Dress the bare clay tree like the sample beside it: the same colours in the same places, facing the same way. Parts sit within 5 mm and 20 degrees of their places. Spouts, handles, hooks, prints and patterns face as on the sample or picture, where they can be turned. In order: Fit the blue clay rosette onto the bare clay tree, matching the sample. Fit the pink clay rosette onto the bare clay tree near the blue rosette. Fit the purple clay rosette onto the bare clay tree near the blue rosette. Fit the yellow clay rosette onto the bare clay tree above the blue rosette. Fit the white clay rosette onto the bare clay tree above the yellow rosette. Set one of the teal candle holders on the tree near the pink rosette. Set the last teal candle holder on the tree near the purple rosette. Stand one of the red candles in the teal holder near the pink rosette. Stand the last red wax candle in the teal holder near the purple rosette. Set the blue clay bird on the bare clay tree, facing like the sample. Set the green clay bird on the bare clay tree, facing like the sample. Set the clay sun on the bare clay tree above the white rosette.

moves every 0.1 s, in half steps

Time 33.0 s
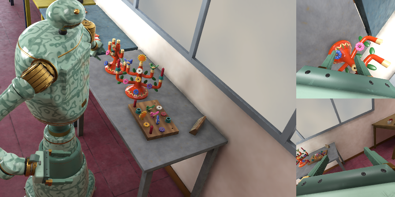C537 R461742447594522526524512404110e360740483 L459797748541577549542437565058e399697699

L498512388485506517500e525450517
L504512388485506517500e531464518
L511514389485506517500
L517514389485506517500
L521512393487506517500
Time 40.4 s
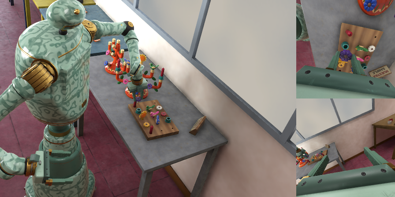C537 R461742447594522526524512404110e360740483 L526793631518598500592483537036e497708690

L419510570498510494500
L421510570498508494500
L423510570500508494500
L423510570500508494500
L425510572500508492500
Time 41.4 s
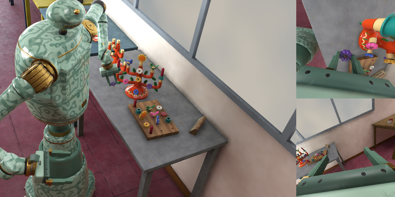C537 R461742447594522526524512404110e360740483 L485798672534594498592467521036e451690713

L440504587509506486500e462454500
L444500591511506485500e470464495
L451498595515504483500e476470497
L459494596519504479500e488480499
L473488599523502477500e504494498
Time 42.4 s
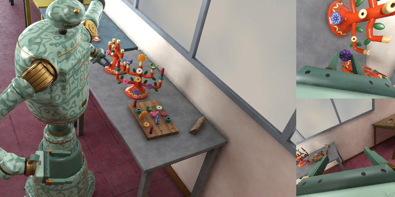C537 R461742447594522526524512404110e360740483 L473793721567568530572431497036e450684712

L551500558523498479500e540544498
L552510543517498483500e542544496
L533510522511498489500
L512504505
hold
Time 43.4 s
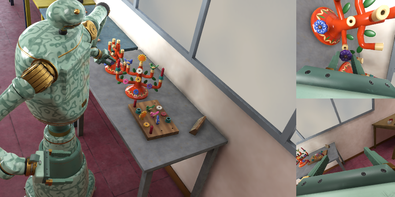C537 R461742447594522526524512404110e360740483 L481795729573557538564424490036e457693712

hold
hold
hold
L505506512500502500500
L511516521500504502500
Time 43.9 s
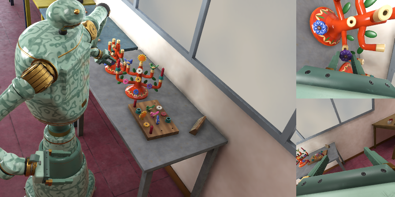C537 R461742447594522526524512404110e360740483 L482796731573557537564424489036e458694712

L513516517
L512510509
L512508505
L512510505
L514510505
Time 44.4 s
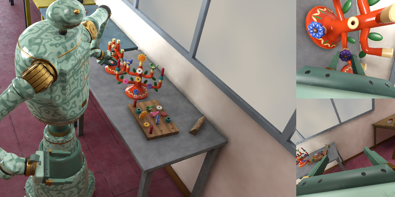C537 R461742447594522526524512404110e360740483 L486799734573558537565425489036e459697711

L514510505
L508506504
hold
L502502500500500500500
hold
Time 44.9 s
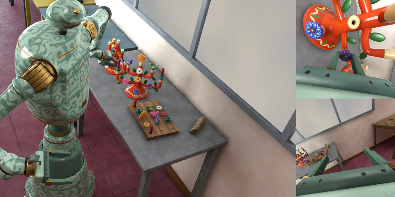C537 R461742447594522526524512404110e360740483 L487800734573557537565425489036e460698711

hold
L500500500500500500522
L498500500
hold
hold
hold
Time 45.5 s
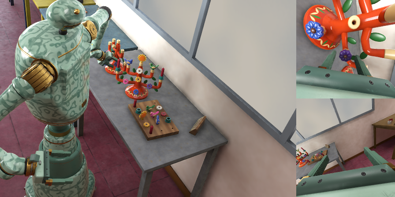C537 R461742447594522526524512404110e360740483 L487800734573557537565425489058e460698711

L500498500
hold
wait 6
L475486485500506504500
Re500500500 L450480468500510508500e494478502
L441498449501516516500e500490500
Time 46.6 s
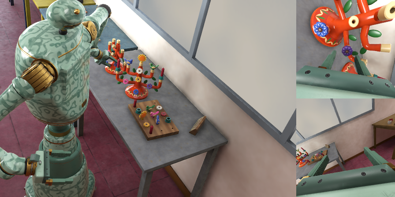C537 R461742447594522526524512404110e360740483 L480798730572560534567428485058e459695712

L443524431501522524500e504506500
L454542418499526528500
L466550412499526530500
L481548405499526528500
L491546398499526526496
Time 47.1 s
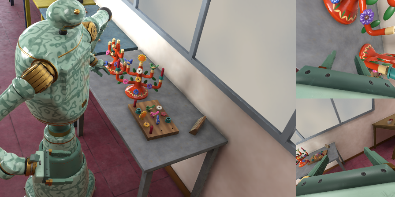C537 R461742447594522526524512404110e360740483 L471810706560578518578447467058e461700711

L503538396501526524500
L513528393503526524496
L523518395505526520500
L533510394507526518497
L539502398507526516500
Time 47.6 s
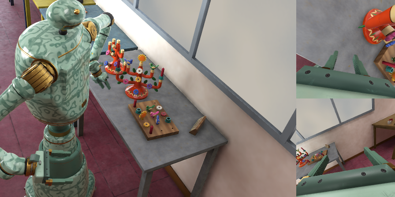C537 R461742447594522526524512404110e360740483 L477816676547588509577464446047e465706709

L543496400507526512500
L549490403508524510500
L553484407508524510500
L556480409508524508500
L558476413508524506500e548530468
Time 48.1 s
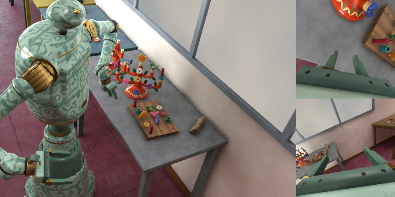C537 R461742447594522526524512404110e360740483 L491812651540591506565476428047e473715704

L562472415508524506500
L564470417508524504500
L564470421508524504500
L568468423508524504500
L572466424508524502500
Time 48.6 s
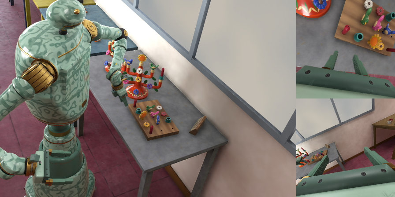C537 R461742447594522526524512404110e360740483 L510803628538592504547484413047e488721693

L573468428508524502500
L575468428508524502500e559494443
L579470430508524502500
L581478432508528502500
L581488434508530504500
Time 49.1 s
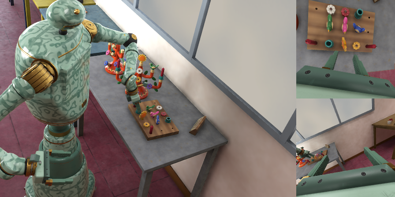C537 R461742447594522526524512404110e360740483 L532796609537593502524493403047e504720677

L579514442508530506500
L570540452508530506500
L545558472506524506500
L517562489504516506500
L504540498502508502500
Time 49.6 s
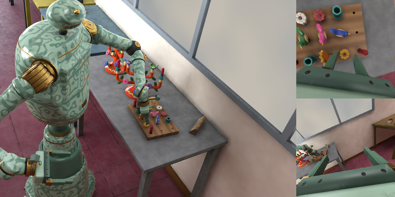C537 R461742447594522526524512404110e360740483 L545808600531595501503500400047e510724663

L498514502
hold
hold
hold
L500500500
L500508500
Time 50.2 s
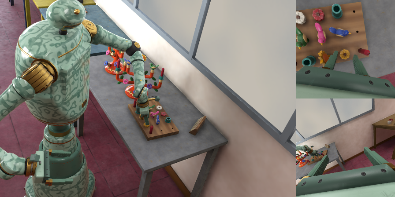C537 R461742447594522526524512404110e360740483 L545809600532595501503500400047e509725662

L498524500
L498534502
L498534500
L498526500
L500516500
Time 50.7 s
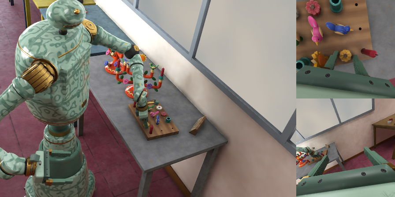C537 R461742447594522526524512404110e360740483 L545816600532595501503500400047e508729660

L498506500500500500486
hold
L500496502500500500496
hold
hold
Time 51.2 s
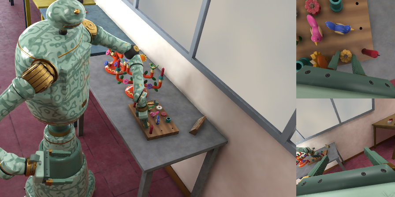C537 R461742447594522526524512404110e360740483 L545817600532595501503500400036e508730660

L500500500
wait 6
L498498500
hold
L500500500
hold
L500494500
L500470500
L496444500
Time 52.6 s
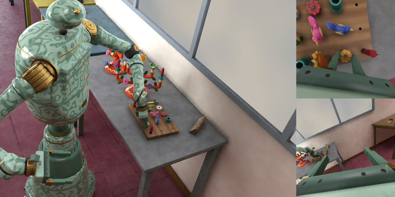C537 R461742447594522526524512404110e360740483 L544814600532595501503500400036e509728661

L484424501500500496500
L468418504500502490500
L441440513497506486500e490476543
L417474524495508484500
L410502535493508484500
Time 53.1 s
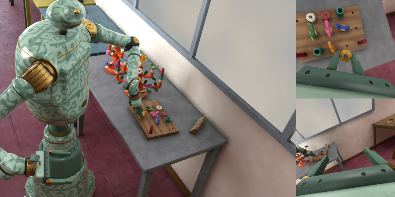C537 R461742447594522526524512404110e360740483 L532798603541591498499498400036e506722672

L412518544493508486500
L416528552495510486500
L423532560495508486500
L429532568495506488500
L436532573497506488500
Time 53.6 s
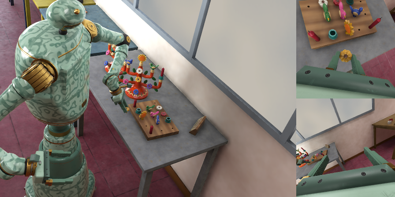C537 R461742447594522526524512404110e360740483 L510806618552585490491494401036e492726687

L440530577499506486500
L444526581499504486500
L448522585499502486500e456482540
L452518588501502488500e462478534
L457514592503502488500
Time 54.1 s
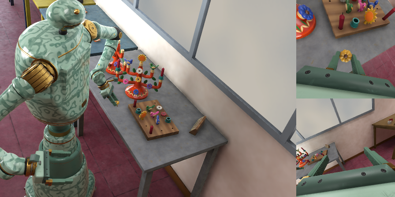C537 R461742447594522526524512404110e360740483 L495813641562578488487496401036e478723699

L459510594503500486500
L461506596503498486500
L463502596505498486500
L467498598507498486500
L469494600507496488500
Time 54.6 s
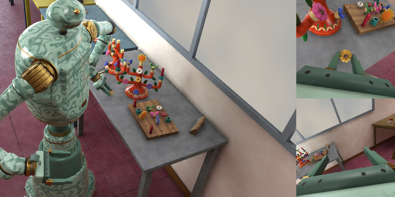C537 R461742447594522526524512404110e360740483 L483814667572569492487502401036e468717705

L469488600507494488500
L469484602509494486500
L471480602509494486500
L473476601509492488500
L475472601511490487500
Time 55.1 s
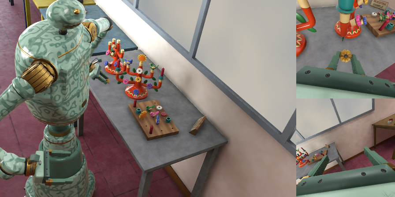C537 R461742447594522526524512404110e360740483 L475809695580560501494510401036e463713708

L477468599511490485500
L477462599511488485500
L477458599511488485500
L479456599513488485500
L483454597513486485500
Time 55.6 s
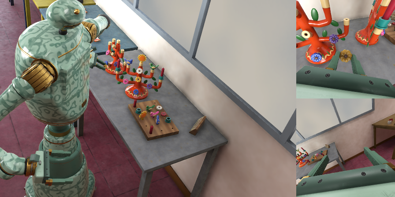C537 R461742447594522526524512404110e360740483 L468799722586549515505521402036e459711710

L485452597515484483500
L489452595515484483500
L502466582513486483500
L515482565511488483500
L512494535507492490500
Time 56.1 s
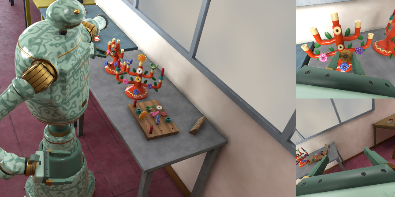C537 R461742447594522526524512404110e360740483 L467789746590532530520531407036e456713710

L505498512
hold
hold
hold
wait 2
L502502500
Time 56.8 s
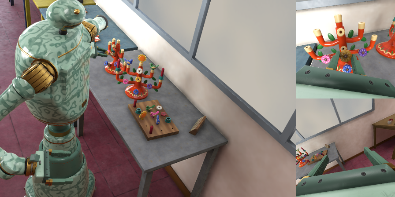C537 R461742447594522526524512404110e360740483 L467788747589531532522532408036e456713710

hold
L500500500
hold
hold
L508492506
L519486511
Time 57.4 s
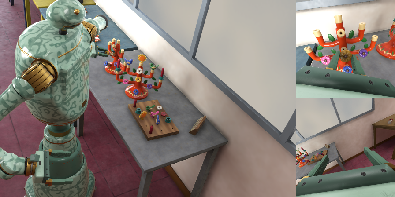C537 R461742447594522526524512404110e360740483 L469788748589531532523532408036e456712710

L519490513
L517496511
L514500507
L510506505
L510508505
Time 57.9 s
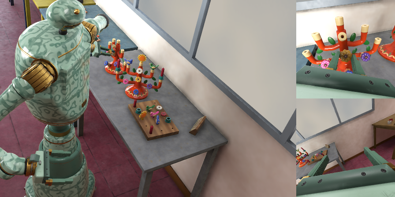C537 R461742447594522526524512404110e360740483 L473788750590531532522532408036e457711710

L514510507
L514512507
L514512507
hold
hold
hold
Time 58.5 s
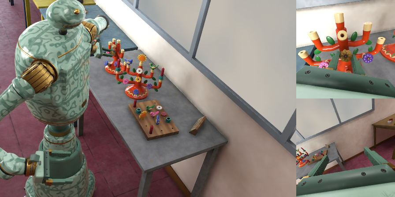C537 R461742447594522526524512404110e360740483 L476790752590530532523532408036e458712710

L500500500500500500522
L498500498
hold
hold
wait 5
L500498500
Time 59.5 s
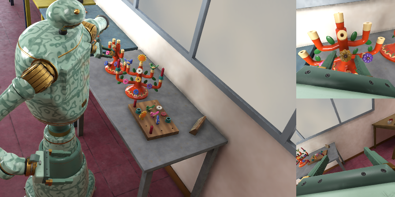C537 R461742447594522526524512404110e360740483 L476790752590530532523532408058e458712710

hold
L500498500
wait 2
L481492479496504504500
L464490456492508506500
L466508428488514509500
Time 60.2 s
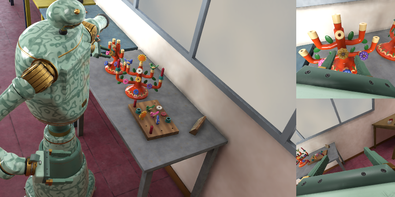C537 R461742447594522526524512404110e360740483 L472789747590534529519530406058e458710710

L479530403484518509500
L491540392482520507500
L499542390482522507500
L506540388482522507500
L510536387484518507496
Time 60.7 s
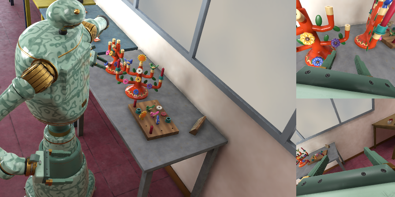C537 R461742447594522526524512404110e360740483 L470798719590543507500516401058e458713709

L514530387484516507500e514514493
L520526387484516507500e520516491
L526524387486516507500e518510493
L529518388488514509500e516508493
L533512390488510509500
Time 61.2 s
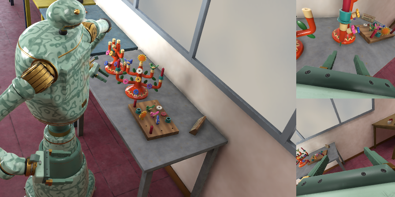C537 R461742447594522526524512404110e360740483 L476805689587548490487503401054e462716708

L539508392490510508500
L545502396491508510500
L551498397493506512500
L555492403495504512500
L562486409495502512500
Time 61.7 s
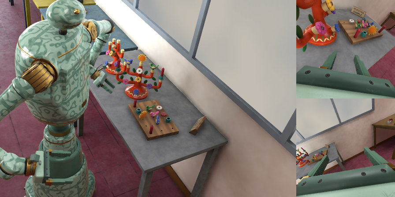C537 R461742447594522526524512404110e360740483 L489806661581556481482494402054e467716706

L568482417497500514500
L572478424499498514500
L577476432501496516500
L583474440503496518500
L590472452503494518500e539490484
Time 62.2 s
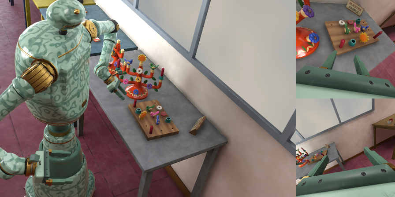C537 R461742447594522526524512404110e360740483 L510800641573567483486491401054e474715704

L592472463505492520500e543488482
L597474475507492522500e543486480
L597478485509492522500e545486476
L600484499509490524500
L601494509509490526500
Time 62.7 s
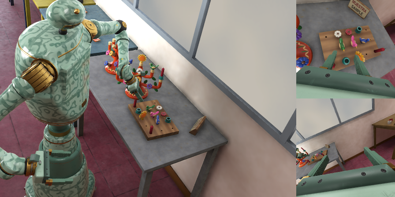C537 R461742447594522526524512404110e360740483 L538793635559581493495495400054e487711698

L599506519509490526500
L595518527507492526500
L586538532505494524500
L572556532503494522500
L545568526501496518500
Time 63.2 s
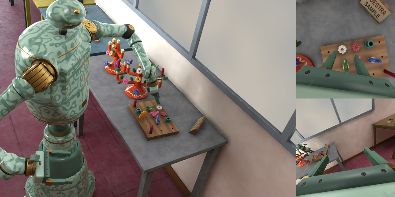C537 R461742447594522526524512404110e360740483 L563801642539592501503500400054e499712686

L521566515501500512500
L504542508500500506500
hold
hold
hold
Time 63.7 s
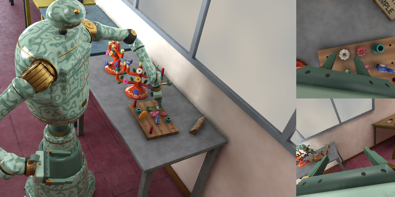C537 R461742447594522526524512404110e360740483 L566810644534594501503500400054e502716682

hold
hold
L498502500
L496502500
hold
hold
